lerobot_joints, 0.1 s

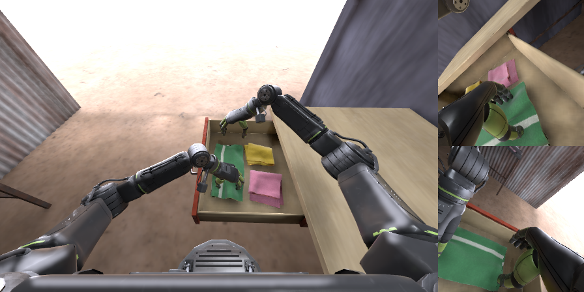R joints 67 24 -57 72 85 -74 -39, 566 -66 826, 0 0 -100, 24 97 0, 71, tips 15 4 124, 21 90 125, 4 90 125, -13 90 121, -27 92 108. L joints 44 22 -64 100 66 -66 -30, 379 -40 700, 1 -1 -100, 3 100 -1, 62, tips 15 -8 124, 21 -85 125, 4 -86 125, -13 -86 122, -27 -88 109. Torso joints 313. Base. Head 0 49. Camera 101 -1 1279, 66 0 -75, 0 -100 0
{"right_j1.pos": 66.8, "right_j2.pos": 24.3, "right_j3.pos": -57.3, "right_j4.pos": 72.0, "right_j5.pos": 84.6, "right_j6.pos": -73.6, "right_j7.pos": -38.5, "right_grip.pos": 74, "right_thumb_x.pos": 15.0, "right_thumb_y.pos": 3.8, "right_thumb_z.pos": 124.3, "right_index_x.pos": 21.1, "right_index_y.pos": 89.6, "right_index_z.pos": 125.2, "right_middle_x.pos": 3.7, "right_middle_y.pos": 89.9, "right_middle_z.pos": 125.4, "right_ring_x.pos": -12.9, "right_ring_y.pos": 89.7, "right_ring_z.pos": 121.2, "right_little_x.pos": -27.3, "right_little_y.pos": 92.0, "right_little_z.pos": 108.2, "left_j1.pos": 43.6, "left_j2.pos": 22.1, "left_j3.pos": -64.3, "left_j4.pos": 99.8, "left_j5.pos": 66.2, "left_j6.pos": -66.2, "left_j7.pos": -30.1, "left_grip.pos": 65, "left_thumb_x.pos": 15.1, "left_thumb_y.pos": -7.9, "left_thumb_z.pos": 124.5, "left_index_x.pos": 20.6, "left_index_y.pos": -85.1, "left_index_z.pos": 125.3, "left_middle_x.pos": 4.2, "left_middle_y.pos": -85.7, "left_middle_z.pos": 125.1, "left_ring_x.pos": -12.7, "left_ring_y.pos": -86.1, "left_ring_z.pos": 121.8, "left_little_x.pos": -27.3, "left_little_y.pos": -88.0, "left_little_z.pos": 108.9, "t1.pos": 312.7, "forward.pos": 0.0, "left.pos": 0.0, "turn_left.pos": 0.0, "pan.pos": 0.0, "tilt.pos": 48.7}

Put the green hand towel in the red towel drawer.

{"right_j1.pos": 67.0, "right_j2.pos": 25.1, "right_j3.pos": -57.1, "right_j4.pos": 73.5, "right_j5.pos": 84.1, "right_j6.pos": -73.6, "right_j7.pos": -36.2, "right_grip.pos": 74, "right_thumb_x.pos": 15.1, "right_thumb_y.pos": 3.9, "right_thumb_z.pos": 124.3, "right_index_x.pos": 21.1, "right_index_y.pos": 89.7, "right_index_z.pos": 125.1, "right_middle_x.pos": 3.7, "right_middle_y.pos": 90.1, "right_middle_z.pos": 125.5, "right_ring_x.pos": -12.9, "right_ring_y.pos": 89.7, "right_ring_z.pos": 121.2, "right_little_x.pos": -27.2, "right_little_y.pos": 92.1, "right_little_z.pos": 108.2, "left_j1.pos": 43.3, "left_j2.pos": 22.0, "left_j3.pos": -64.4, "left_j4.pos": 99.4, "left_j5.pos": 66.0, "left_j6.pos": -65.8, "left_j7.pos": -30.5, "left_grip.pos": 65, "left_thumb_x.pos": 15.2, "left_thumb_y.pos": -8.0, "left_thumb_z.pos": 124.7, "left_index_x.pos": 20.5, "left_index_y.pos": -85.1, "left_index_z.pos": 125.3, "left_middle_x.pos": 4.2, "left_middle_y.pos": -85.7, "left_middle_z.pos": 125.1, "left_ring_x.pos": -12.7, "left_ring_y.pos": -86.3, "left_ring_z.pos": 121.8, "left_little_x.pos": -27.4, "left_little_y.pos": -87.3, "left_little_z.pos": 109.4, "t1.pos": 312.7, "forward.pos": 0.0, "left.pos": 0.0, "turn_left.pos": 0.0, "pan.pos": 0.0, "tilt.pos": 48.7}
